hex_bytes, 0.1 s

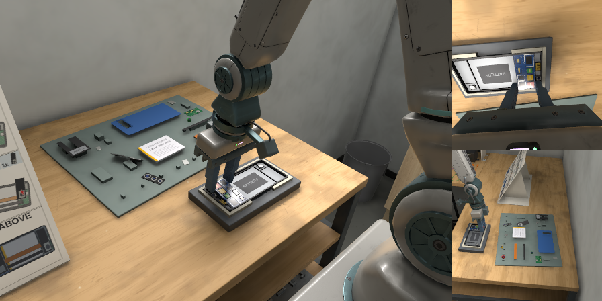R 19 439 546, -10 99 10, -74 0 -68, 35. Camera 479, 4 56 83, 100 -7 0

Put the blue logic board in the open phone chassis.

8008008008008008008C4
